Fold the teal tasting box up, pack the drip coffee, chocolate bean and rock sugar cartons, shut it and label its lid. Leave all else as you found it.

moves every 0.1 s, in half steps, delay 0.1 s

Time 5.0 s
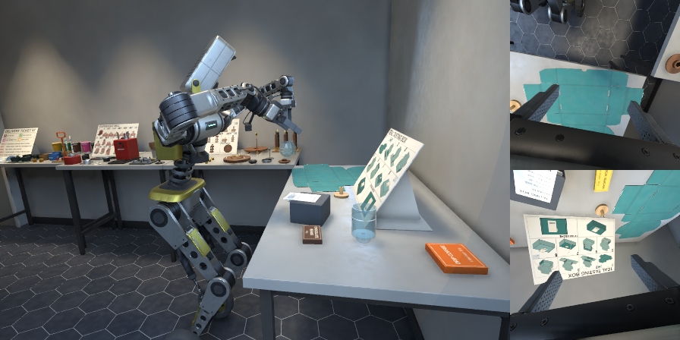C513 R531530518574565518480495598110e449504449 L541535648500600500527500596110e485502688

R415548451503532549500
R415538459500528547500
R420530466499522541500e488506497
R428522473497518536500e489508496
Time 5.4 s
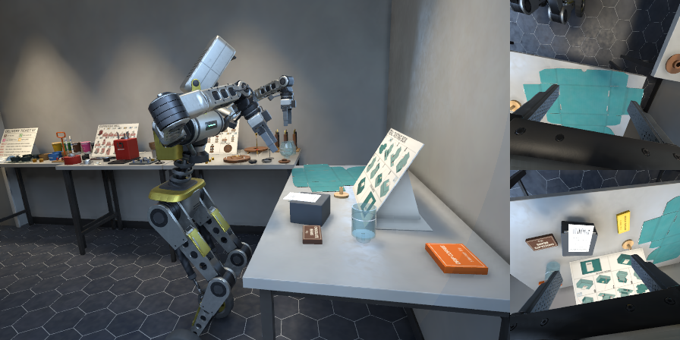C513 R512541507548588504509490599110e443504447 L541535648500600500527500596110e485502688

R434516477496516530500e490504497
R444510480496512526500
R455506485497510521500
R465504488497506517500
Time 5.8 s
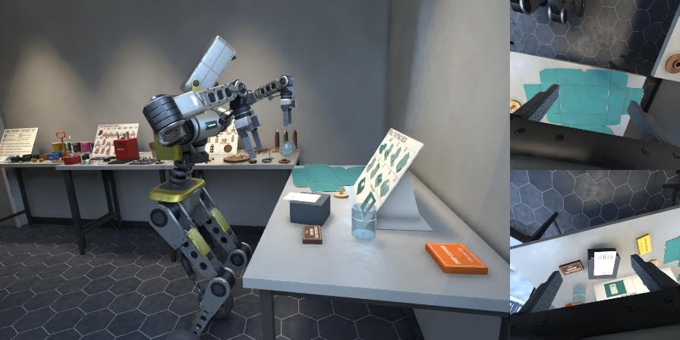C513 R498545501526596498523496597110e440506446 L541535648500600500527500596110e485502688

R476502493497504512500
R488502497
R497500498501500503500
hold
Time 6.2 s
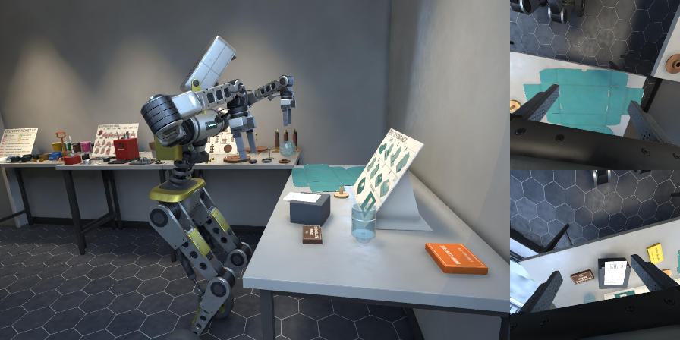C513 R492546499517598495527500596110e439506446 L541535648500600500527500596110e485502688

hold
hold
B500500502
B500500507
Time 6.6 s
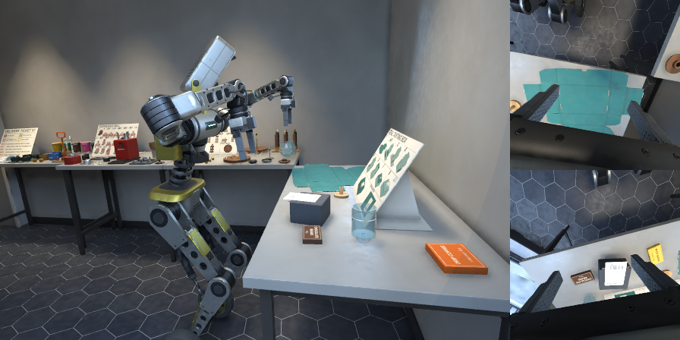C513 R492545499516599495527500596110e439506446 L541535648500600500527500596110e485502688

B500500515
B500500523
R501500503 L499500502 B500500530
B500500536
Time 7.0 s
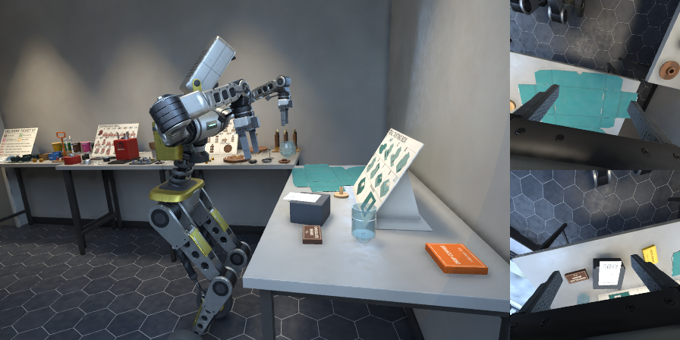C513 R496545503517599496522500598110e445506447 L536535654500600500522500598110e480502690

B500500543
B500500549
L499500502 B500500555
B500500560
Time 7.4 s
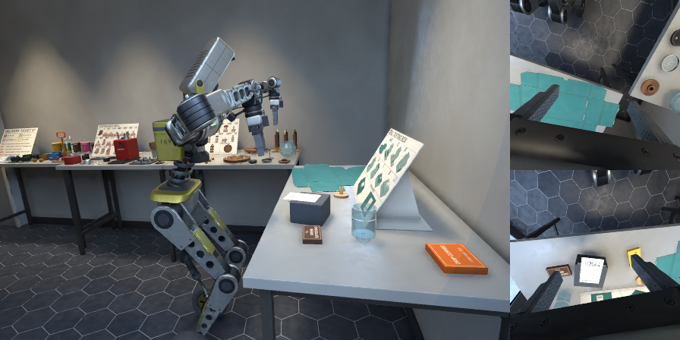C513 R505545513517599499508500600110e461506450 L524535668500600500508500600110e464502696

R502500501 B500500565
B500500570
B500500574
B500500576
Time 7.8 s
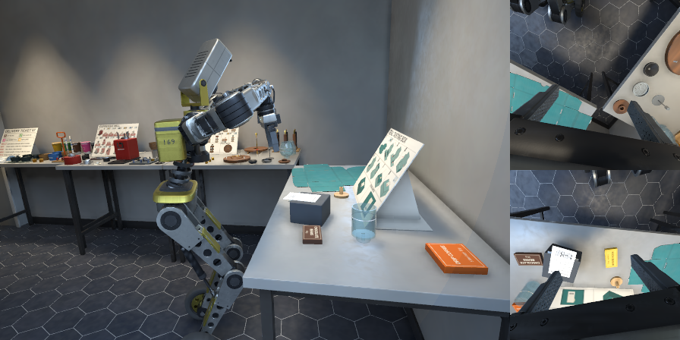C513 R516546531517599502487500599110e485506460 L503535687500600500488500599110e439502701

B500500579
B500500581
B500500582
L498500499 B500500582
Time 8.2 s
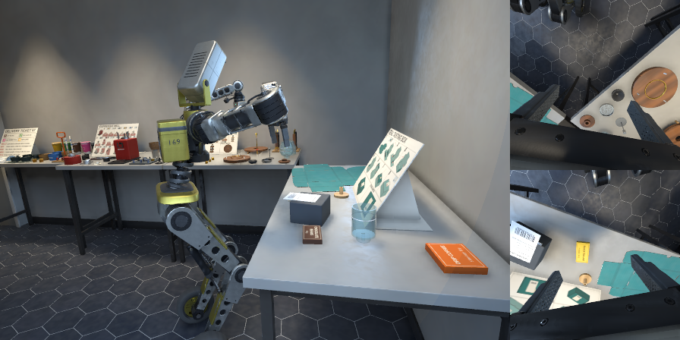C513 R524546554516599506464500593110e511506477 L473535702500600500464500593110e408502701

B500500582
B500500582
B500500580
B500500578
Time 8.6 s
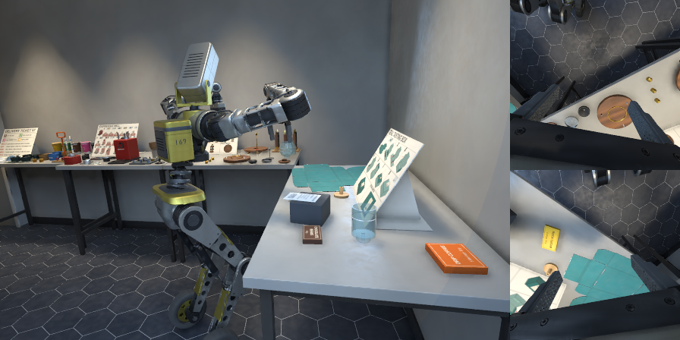C513 R525546579514599510441500581110e532506502 L439535709500600500442500581110e376503692

B500500575
B500500571
B500500567
B500500563
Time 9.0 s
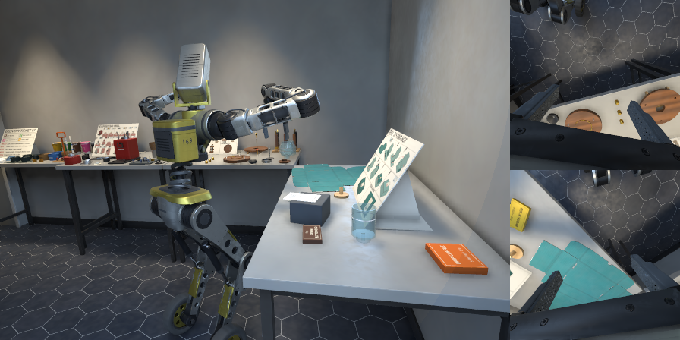C513 R522545601511599513425500566110e546506528 L408535709500600500425500566110e350503678

L502500501 B500500558
B500500552
B500500545
R501500498 B500500539
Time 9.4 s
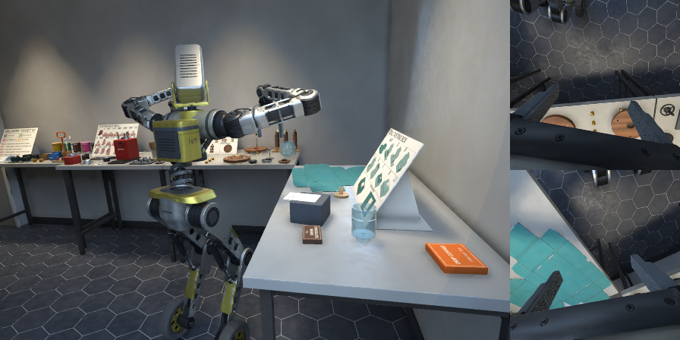C513 R515545617509599515414500552110e552506550 L385535704500600500415500552110e333502663

B500500533
B500500526
L502500501 B500500519
B500500511
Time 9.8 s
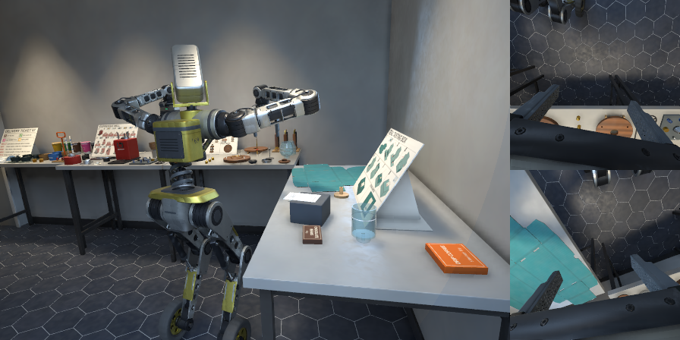C513 R511545625507599515410500544110e554506563 L373535700500600500410500544110e324502652

R501500498 B501500504
B507500500
B517500500
B529500500
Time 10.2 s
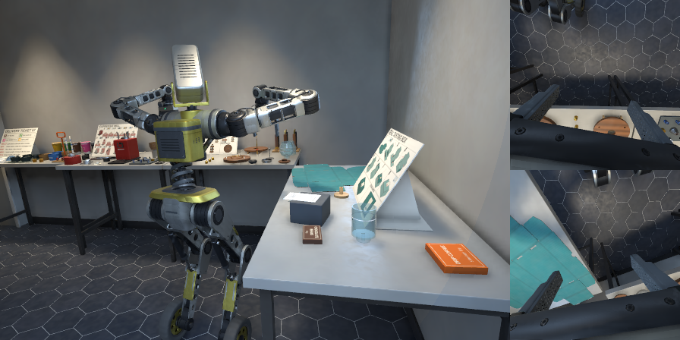C513 R511545628507598516409500542110e554506566 L372535700500600500410500543110e323502651

L502502504 B540500500
B549500500
B556500500
B561500500
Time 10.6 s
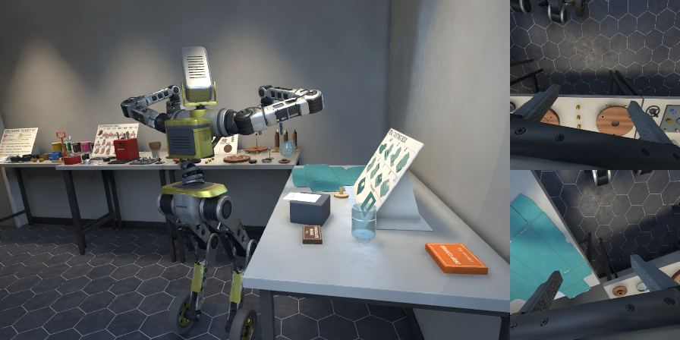C513 R519545645507598516409500542110e561506581 L381535717500600500410500543110e331502666

B564500501
B564500501
B563500500
B560500500
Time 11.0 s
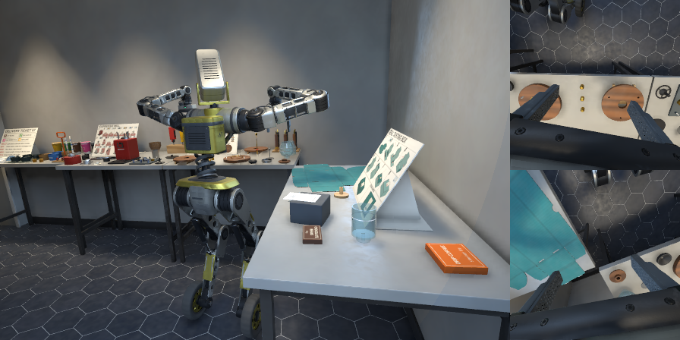C513 R531545671507599515409500542110e573506607 L392535743500600500409500543110e342502691

B556500500
B548500500
B539500500
B529500500
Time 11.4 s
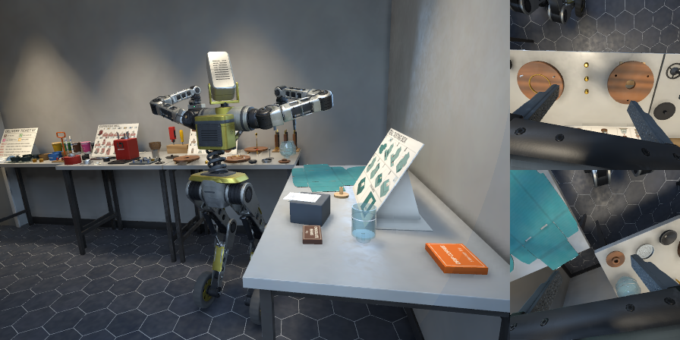C513 R541546692507599515409500542110e584506629 L403535765500600500410500543110e353502714

B519500500
hold
B500500496
B499500488
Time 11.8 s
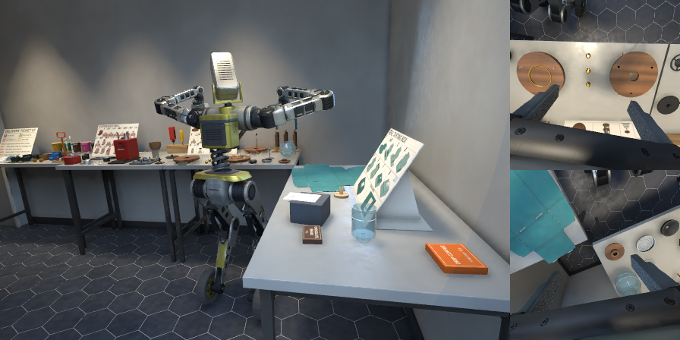C513 R544546698507599515409500542110e588506637 L406535771500600500410500543110e357502722

B500500479
B501500471
L503500499 B501500463
R501500498500502500500 B500500455
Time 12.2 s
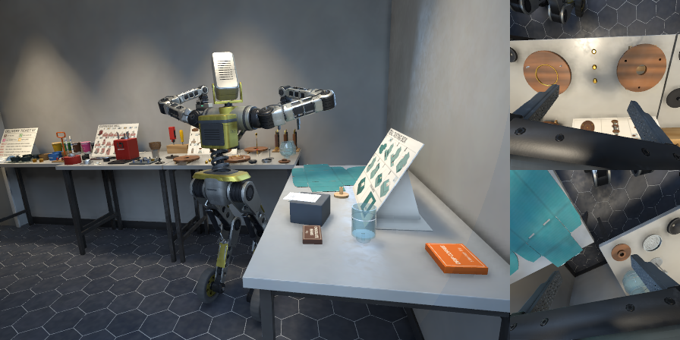C513 R548545691508599515413500549110e587506629 L415535774500600500413500549110e361502728

B500500448
B500500442
B500500437
L502500501 B500500432
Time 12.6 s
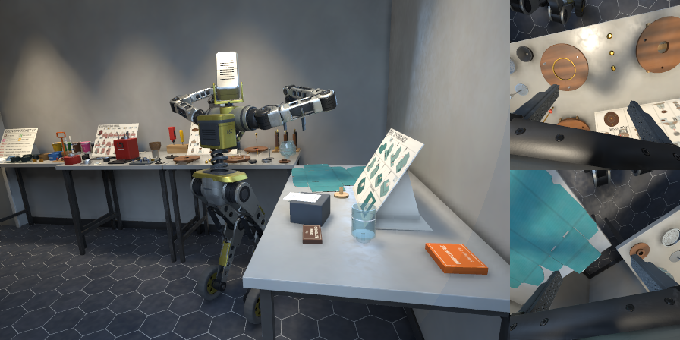C513 R554545676511599513423500563110e583506610 L437535779500600500422500563110e376502742

B500500427
B500500424
R499500497 B500500421
B500500420
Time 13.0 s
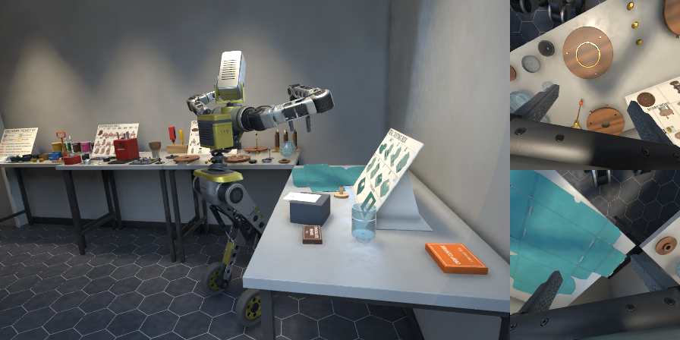C513 R559546654514599511439500579110e572506583 L468535781500600500438500579110e399502758

B500500419
B500500419
B500500420
B500500423
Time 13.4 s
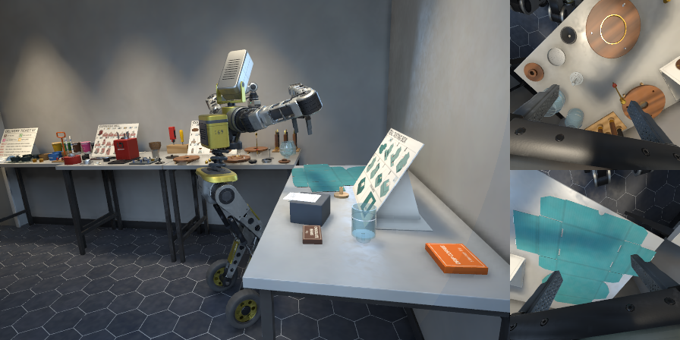C513 R558545629516599507460500592110e553506557 L502535775500600500460500592110e429501769

B500500426
B500500429
B500500434
B500500440
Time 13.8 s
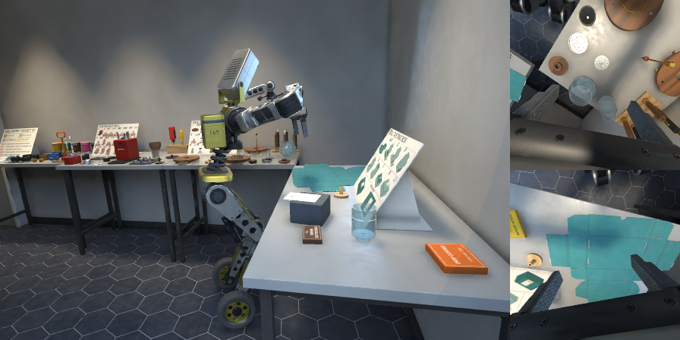C513 R552545607517599503482500598110e531506538 L530535762500600500481500598110e458501773

B500500446
R501500503 B500500452
L499500502 B500500459
B500500467
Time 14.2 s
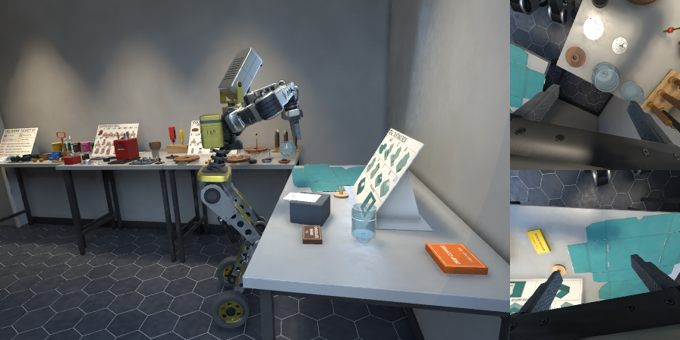C513 R545545593517599500498500600110e512506528 L547535749500600500497500600110e480501771

B500500475
B500500484
R502500501 L497500501 B500500493
hold
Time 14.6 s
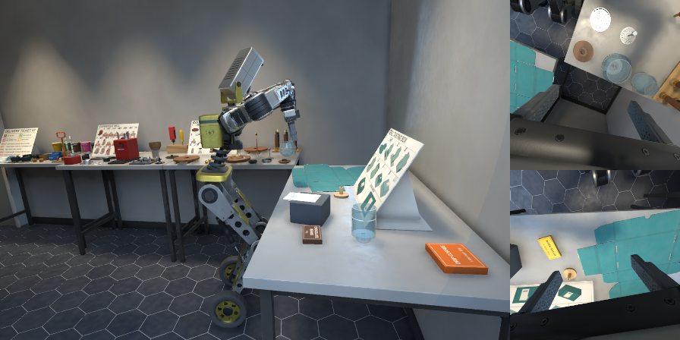C513 R541546588517599499505500600110e502506524 L554535743500600500504500600110e490502769

L499500502
hold
hold
R521510496500500500485 L514510485500500500489
R544522493500500500460 L531522467499500497467e527492490
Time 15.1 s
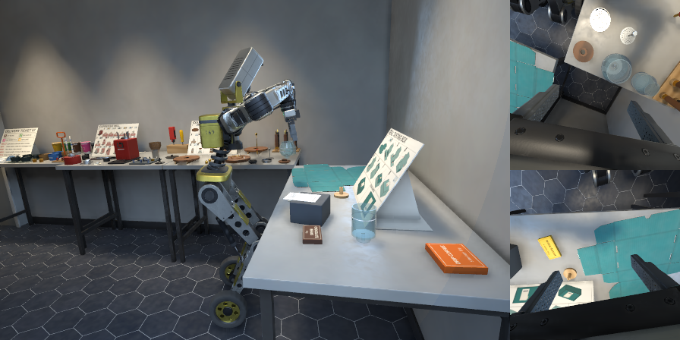C513 R541546588517599499504500600110e502506524 L554535744500600500504500600110e490502770

R568536487500502500460 L549534450500502496500e543496486
R585542486500502500460 L560544438499502495478
R594546484500502500467 L566548432499502495500
R595548482501502498469 L567548431500502493478e565490465
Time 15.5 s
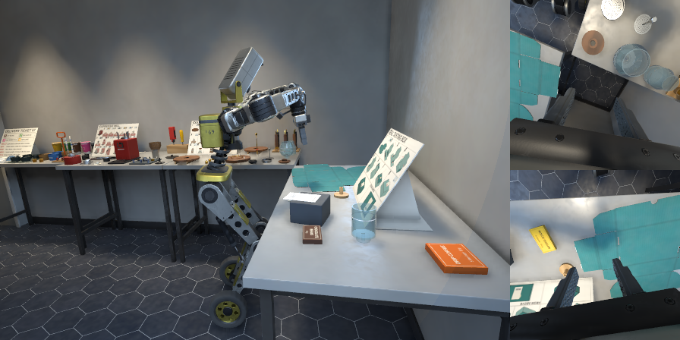C513 R555552586516599499505500600041e507509526 L564542734502600500505500600055e499500766

R594548484 L567546431500502493500
R594546484499502497490e540514526 L567546431500502493478
R596546483e545508534 L567546431498500492500
R596546483499502497500 L567548431497500493490
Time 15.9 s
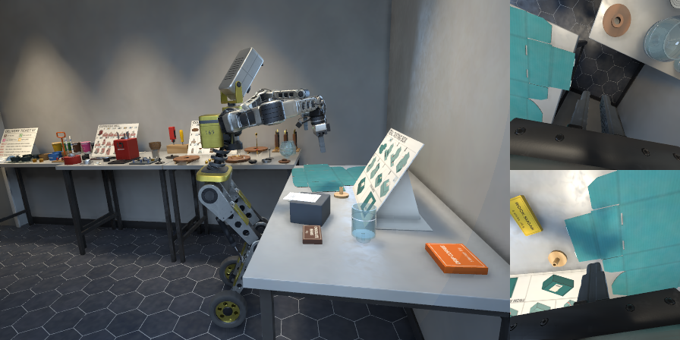C513 R576563582517599499507500600000e516513531 L578553719507600500507500600010e514497757

R595546485501502498500 L567548431499502495500
R591546485501502498500 L567546431500502493500
R574538489 L567546431500502493500
R554526492499502497500 L567546431500502493500
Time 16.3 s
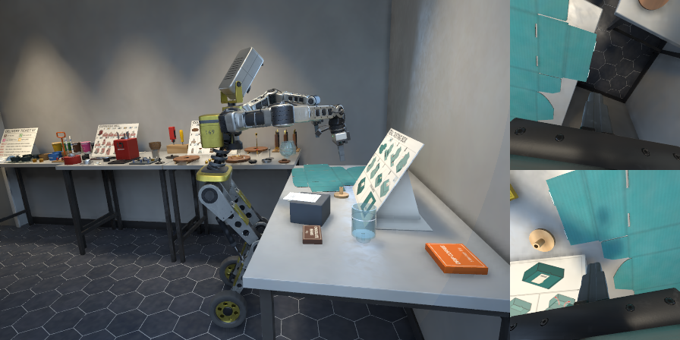C513 R596573579517599499508500600000e526517540 L593563703511599499507500600000e529498745

R528512496 L567546431498502492500
L565544434498502492500e546526423
L553536446500500493500
R500498500500500500500 L540524461501500494500
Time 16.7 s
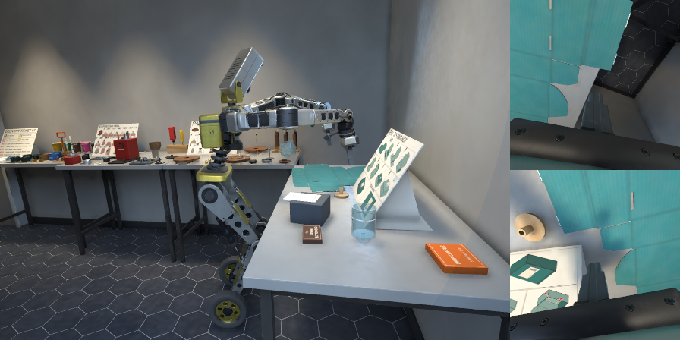C513 R603577578517598498509500600000e530519545 L608574688515599498509501600000e541505729

L523510481
L508502495
R500500500
hold
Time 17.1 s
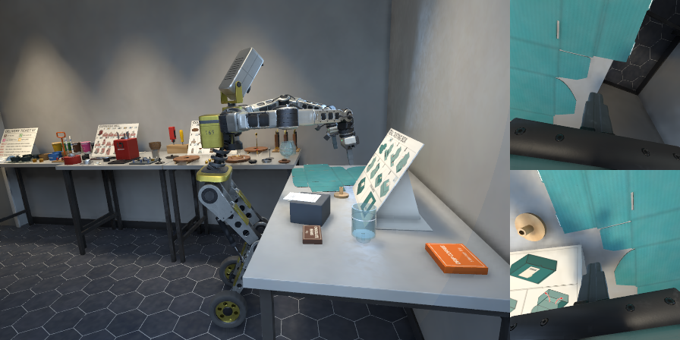C513 R603577578517598498509500600000e530519545 L613577683517599498509500600000e544508722

hold
hold
L501500503
hold
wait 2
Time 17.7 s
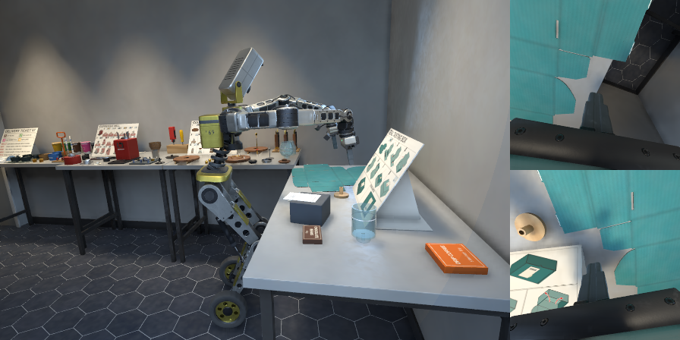C513 R603577578517598498509500600000e530519545 L613577683517598498509500600000e544507722

R503542502 L502542497
R507586504e510530511 L504584493
R510604503500498500500 L505604491
R510594503 L502594492500498500500
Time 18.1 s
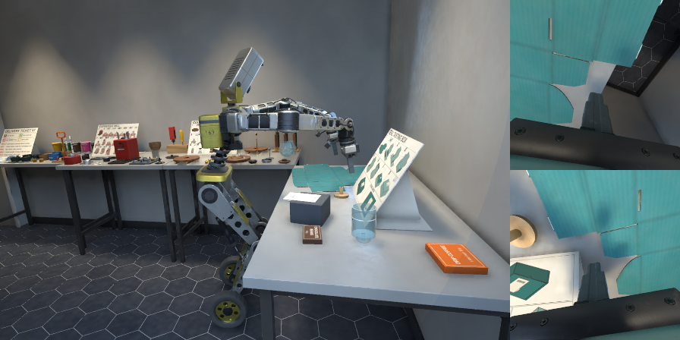C513 R604589578517599498509500600000e531523546 L614589683517599499509500600000e545512721

R505570503 L500570496
R502542501 L502542497
R499520502 L499520497
R499510502 L499508497
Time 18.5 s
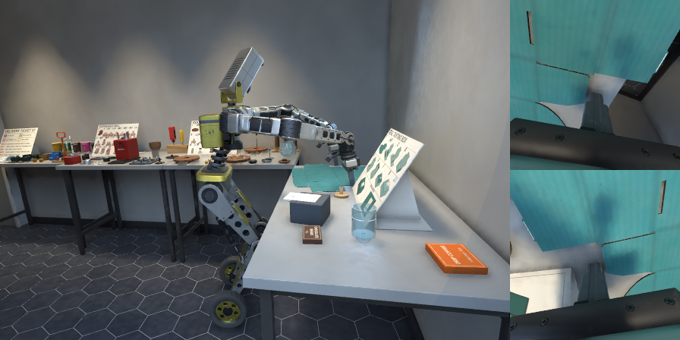C513 R605602579517598499508500600000e533530549 L614602682517599499508500600000e547522717

R500506507 L499504495
R500506512 L501502491e501496491
R501506514 L500502488e501496491
R502504515 L499502490e500494493
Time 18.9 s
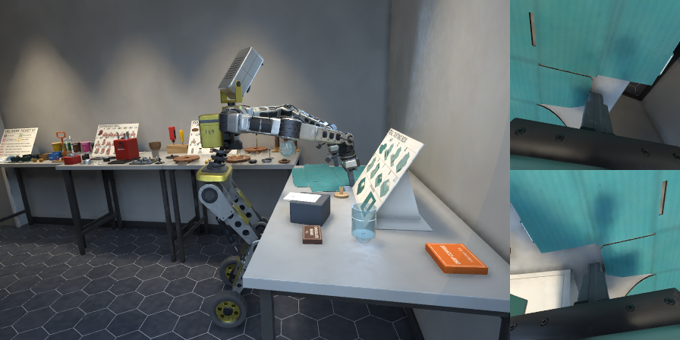C513 R605602579518598498509501600000e533531550 L614603680517598499508500600000e547522716

R501500514 L499496495e500498500
R501494510 L499490495e498494503
R501486510 L500486496e499492502
R501482510 L500482493e500490500
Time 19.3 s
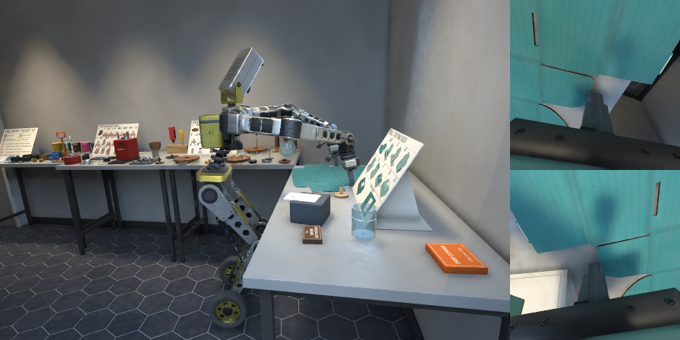C513 R606602580517598498508501600000e533531550 L614602680517599499508499600000e547521716

R501480510 L498480492e499488502
R500476512 L499478490e496484502
R501474514507500500500 L498476487493502500500
R501474517510498499500 L499472483490502501500
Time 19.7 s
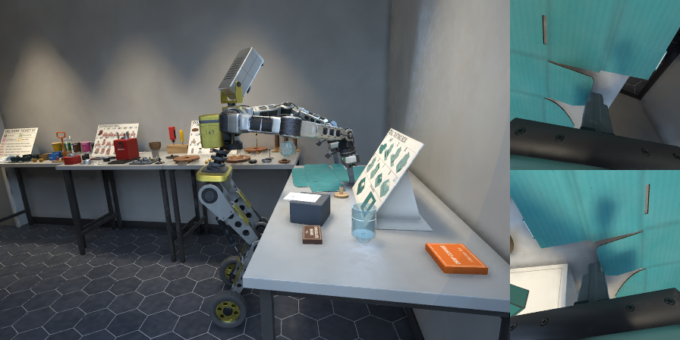C513 R606597581518598498509500600000e533529550 L614597679517598499508499600000e547519716

R503474523513498498500 L498474480487502502500
R503472525514498499500 L498474476486502501500
R503474530517498499500 L497476470483502501500
R503476534519498500500 L497478466483502501500
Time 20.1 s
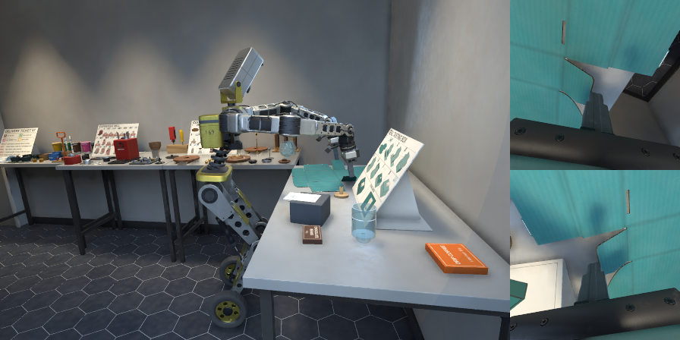C513 R606591584518598506508492599000e533527549 L613591676517598490509508599000e546517718

R503480542520498498500 L498480461482502503500
R504486544520498498500e500498500 L497484458480502502500
R504490544520498498500 L497488458480502502500
R504490544518498497500 L495490457481502500500e501502498
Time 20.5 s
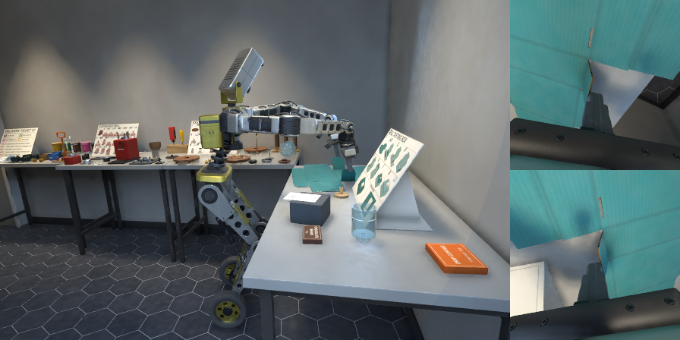C513 R606587593519596520506478597000e532527548 L613587668515596477510522597000e546517719

R506496545517498499500 L494496455481500500500
R504502544519498500500 L496502456480500502500
R505508543520498498500 L497510458482502503500
R504514540518500497500 L497514458483502501500
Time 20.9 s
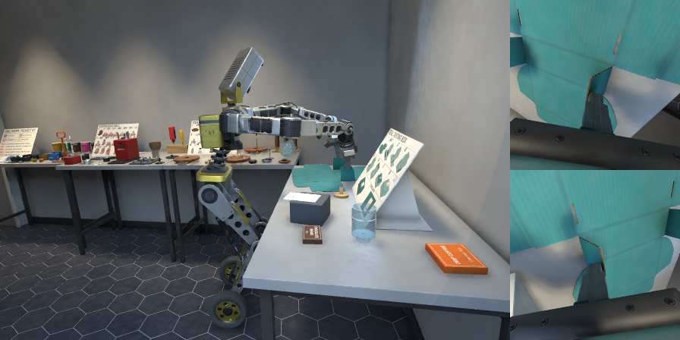C513 R607587602520592534504465593000e533529550 L612587658514592463510536593000e546519719

R504520540513500498500 L496520460488502500500
R503524537 L496524465
R503526530 L497526470
R502528524 L498528476
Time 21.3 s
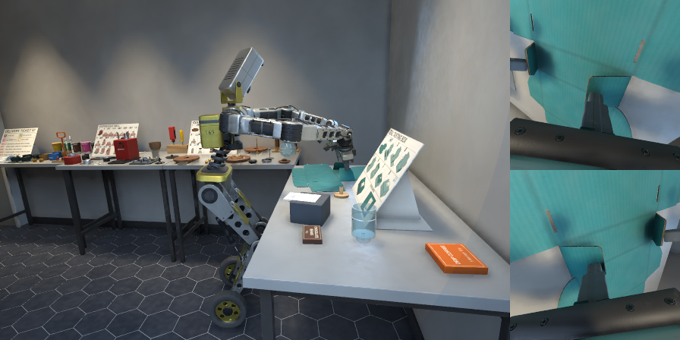C513 R608591611520589541504458591000e534533553 L611591650513589457512542590000e547524716

R502530520 L498530480
R502532515 L499532483
R501532510 L500530488
R500524507 L500524493
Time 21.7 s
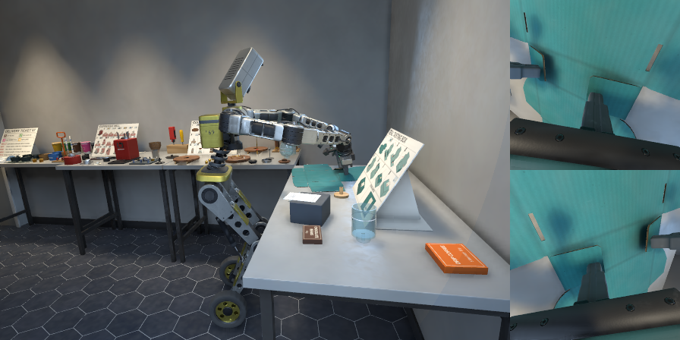C513 R608598615520589541504458591000e536537556 L611598646513589457512542590000e548529711

R501494503 L499494497
R499464497 L501462503e498470511
R499430486497500501500 L502430515503498499500e499448521
R495412469493500500500 L500414531507498500500e497438524
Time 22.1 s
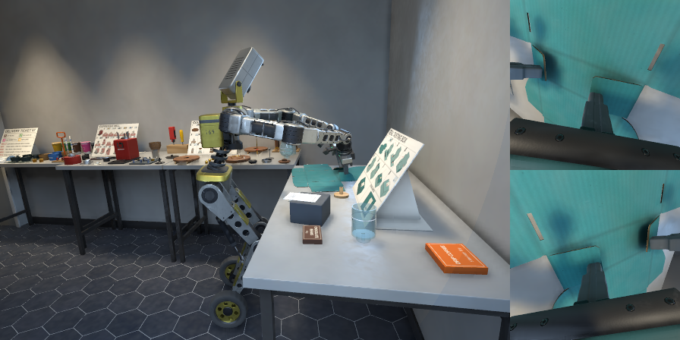C513 R608594615520589540504458591000e536536556 L611594646514589457511541590000e548527711

R488420451486500503500e490446471 L497420552513500501500e492442533
R476436434483500506500e485448467 L489436568518500501500e488448539
R459464424480500507500 L475464585520500505500e482456550
R444488415480502509500 L461488596522500506500
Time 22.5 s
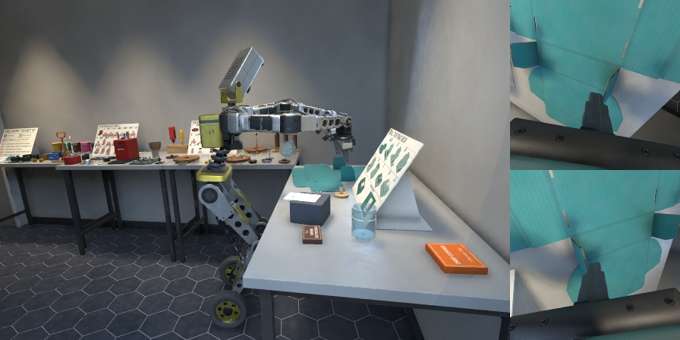C513 R605578603518594530505468595000e534525550 L609578658513594467511531594000e546515718

R437498411479500511500 L455498599522500506500
R432500411479500511500 L452500599522500506500
R432498411479500511500 L452500599521500508500e470476554
R434502412481500512500 L452502599521500508500e467476550
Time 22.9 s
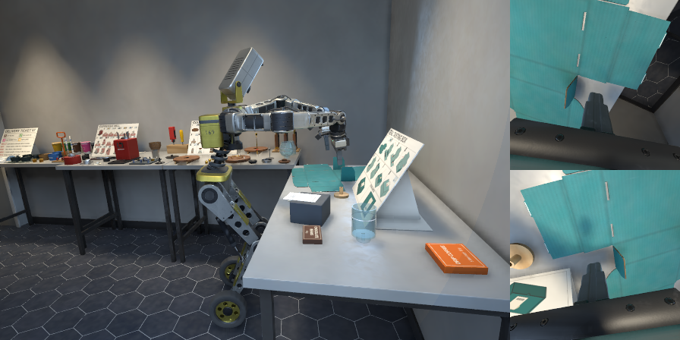C513 R591577583512598515507484598000e524522538 L599577680509598483509516598000e540508732

R438516414483500513500 L454514596521500508500
R443528419485500514500 L458528589519500511500
R456534437488500512500e473504479 L471534569513500510500
R472530457492500509500e482500487 L481532547510500506500e494502510
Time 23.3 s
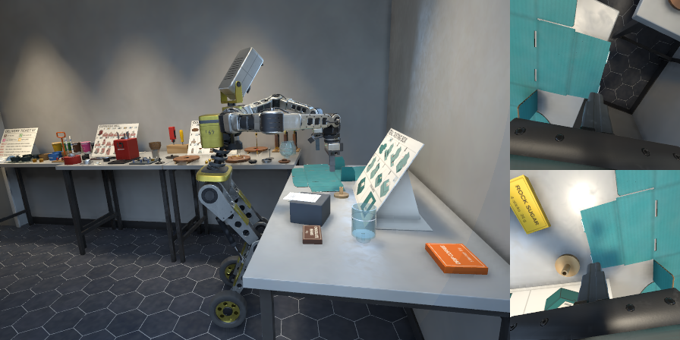C513 R578581565503600503508497600000e514521529 L589581700502600497509503600000e533506742

R485518479 L490518524e496506507
Le497508505
hold
R502500501 L500500500
